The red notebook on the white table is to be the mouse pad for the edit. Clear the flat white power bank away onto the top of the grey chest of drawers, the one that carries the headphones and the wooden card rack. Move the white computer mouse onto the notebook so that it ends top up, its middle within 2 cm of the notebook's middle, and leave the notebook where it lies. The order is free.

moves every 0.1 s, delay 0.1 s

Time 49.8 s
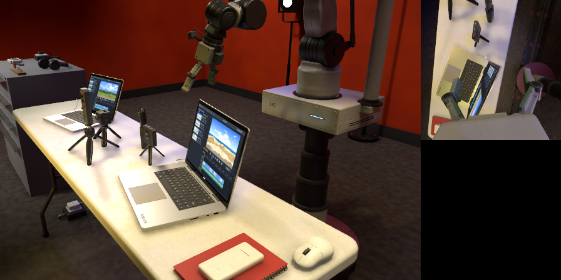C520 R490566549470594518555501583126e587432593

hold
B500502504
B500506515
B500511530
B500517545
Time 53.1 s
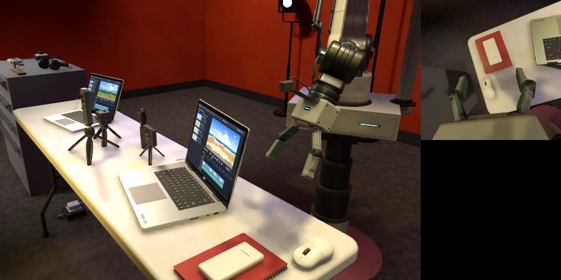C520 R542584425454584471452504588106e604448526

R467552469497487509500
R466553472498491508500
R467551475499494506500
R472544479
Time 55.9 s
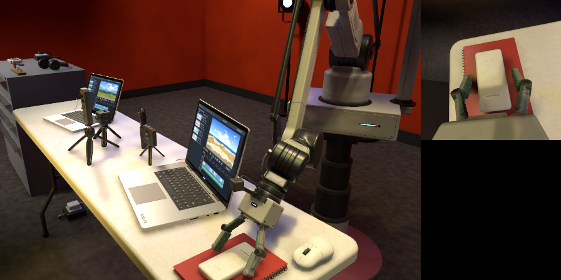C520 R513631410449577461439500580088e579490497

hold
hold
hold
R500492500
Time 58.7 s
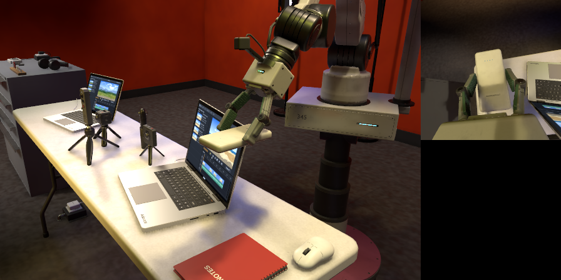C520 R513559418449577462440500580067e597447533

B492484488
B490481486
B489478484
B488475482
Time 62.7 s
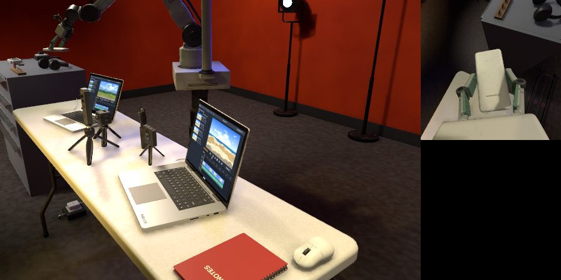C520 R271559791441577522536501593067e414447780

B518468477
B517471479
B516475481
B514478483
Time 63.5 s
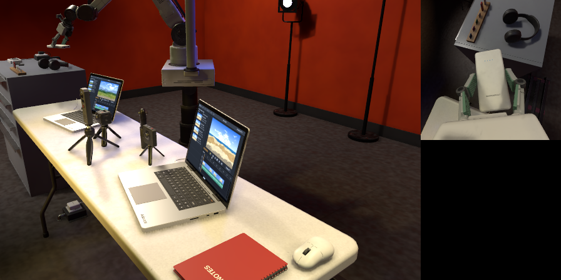C520 R257560834443577529546500589067e398447809

B504494495
B502497497
hold
hold
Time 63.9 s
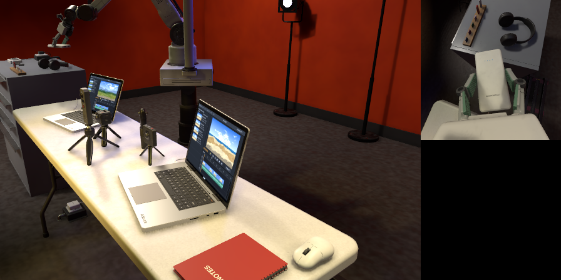C520 R256559839444577530547500588067e396447813

hold
hold
hold
R486503505500502500500
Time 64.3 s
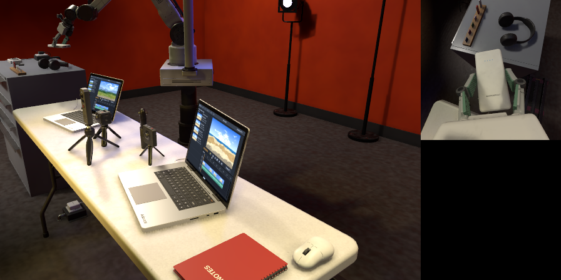C520 R256559839444577530547500588067e396447813

R472508511500504500500
R456513517500506500500
R447516521500508500500
R443516522500510500500
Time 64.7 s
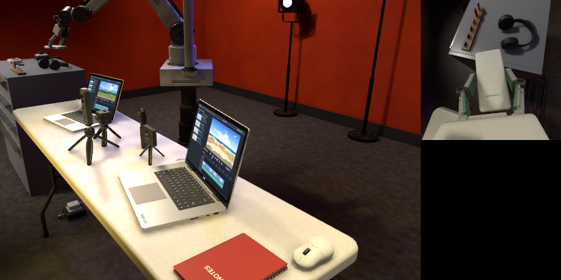C520 R247562843445577532551500586067e390451814

R441517523500511500500
R440518523500512500500
R441520523501512500500
R443524523501511501500
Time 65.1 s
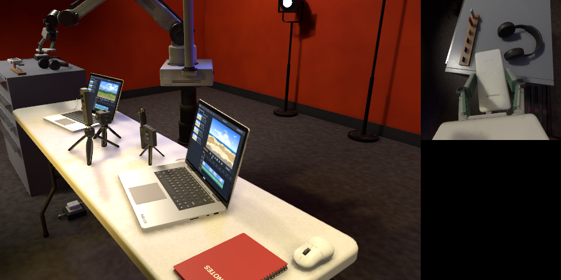C520 R227568850451578539562500579067e374466816

R445529523501510501500
R451536522501508502500
R457543521501507501500
R469552518
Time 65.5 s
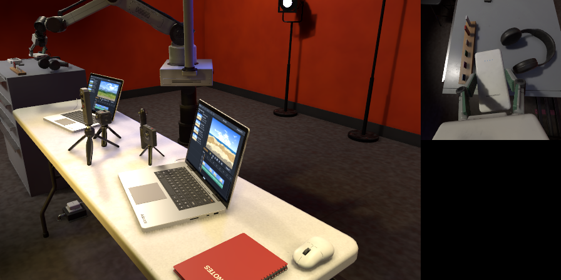C520 R209578858455577545570500571067e358488818

R479556515500503501500
R488552511
R494544507
R497533503
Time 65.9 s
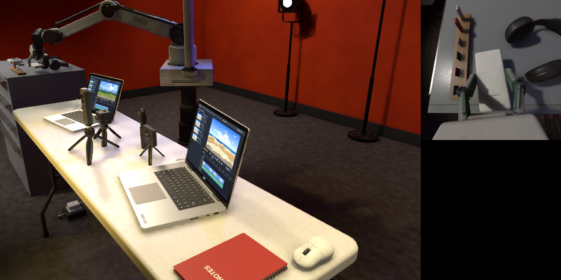C520 R202596862456577546573500569067e350508820

R499524501
R500514500
hold
hold
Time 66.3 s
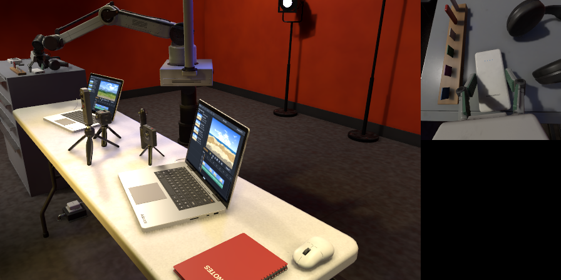C520 R201604863456577546573500569067e348515821

R500501500
hold
hold
R500502500500500500515
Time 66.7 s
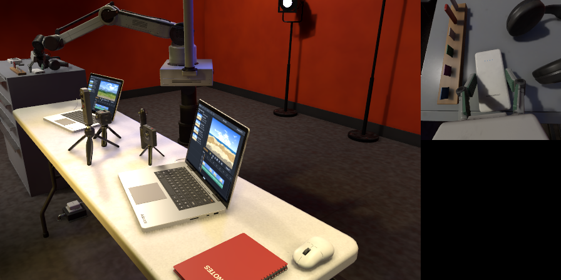C520 R201604863456577546573500569067e348516821

hold
R500501500
hold
R501492498
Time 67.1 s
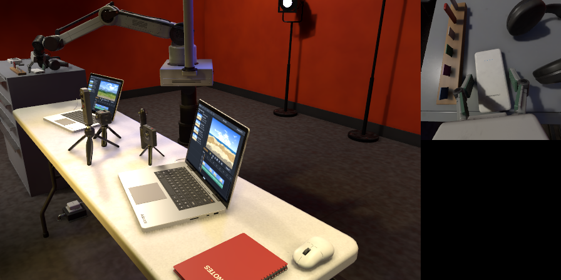C520 R201604863456577546573500569082e348516821

R504480495
R509464490500499500500
R513449486
R520441484500498500500
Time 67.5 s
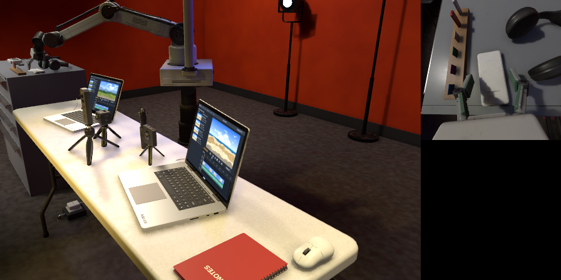C520 R203597861456577546572500569082e349510820

R528439483
R539446484500498500500
R551458484500498499500
R560471486500498499503
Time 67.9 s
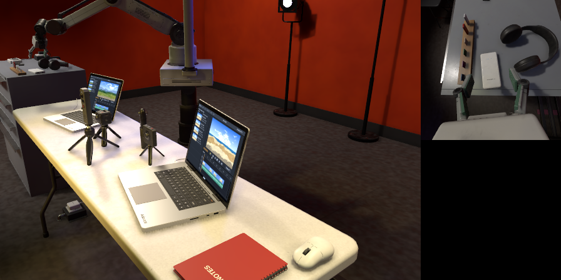C520 R213578855455577545571500571082e357489817

R567483488500498499500
R570491490499497499507
R572496491499497499500
R572497491499497498506
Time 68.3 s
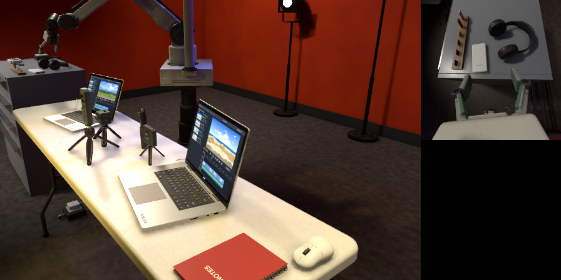C520 R234572852454577544569500573089e371468815

R572498491499496498500
R571498491499496498506
R572498491499496498500
R572498491499496498505
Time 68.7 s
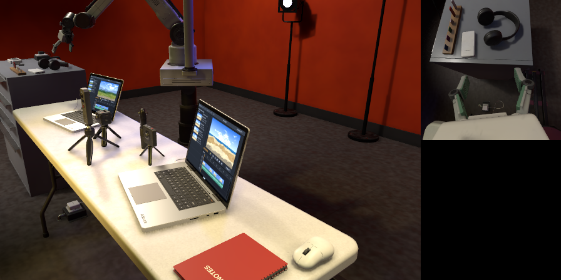C520 R258571849452578541565500576101e386454815

R572498491499496498500
R572498491499496499500
R572498491499496499500
R572497491499496499500
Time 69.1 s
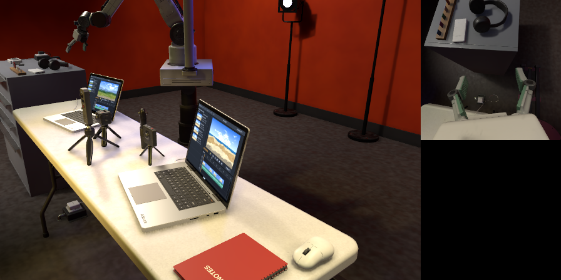C520 R282570846451579538561500579105e402443814

R571497492
R571497492499497499500
R570498491
R565498492500498499500
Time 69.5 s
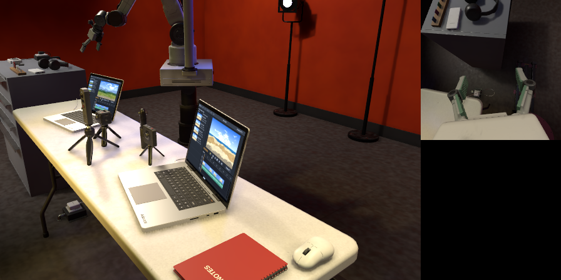C520 R306569843450579535558501581105e419436812

R554498493500498499500
R538499495
R521500497
R509500499
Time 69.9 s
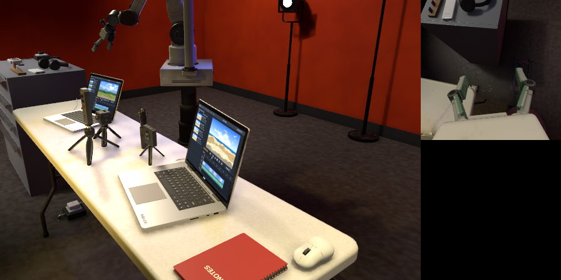C520 R323568841450579534556500583105e433432811

hold
hold
hold
hold
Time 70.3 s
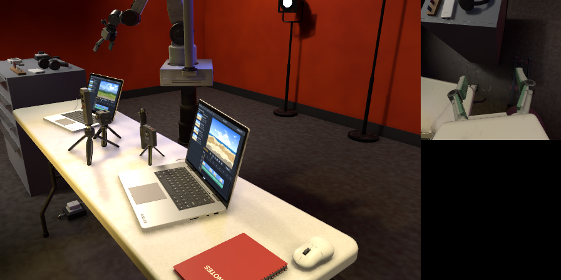C520 R324568841450580534557500582105e435431811

B499502501
B498504503
B496506505
B493508507
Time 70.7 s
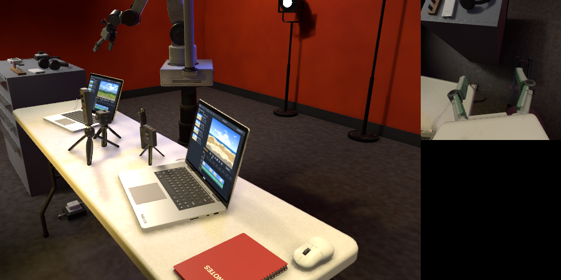C520 R325568839450580534556500583105e435431810

B491511508
B491514510
B489516512
B487518514
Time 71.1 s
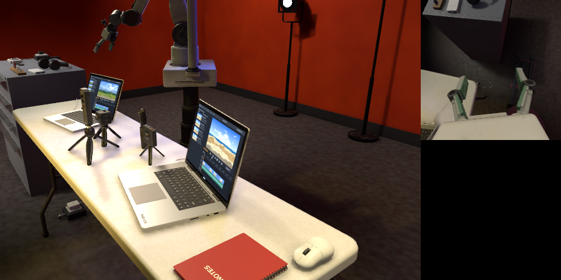C520 R328568830449580532554500584105e439431805

B485522516
B484525518
B482527520
B481529521
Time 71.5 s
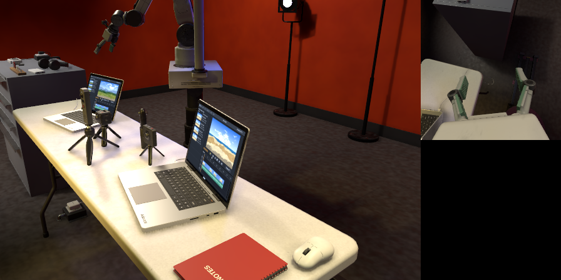C520 R334568814447580530549500587105e445431794

B481533523
B479536525
B478539526
B478542527
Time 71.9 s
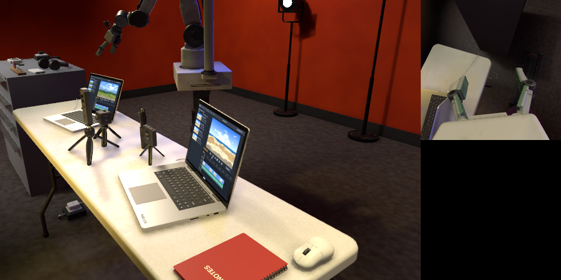C520 R343568790445580526543500590105e456431779

R499501499 B477544528
B477547530
B477551532
B477554533
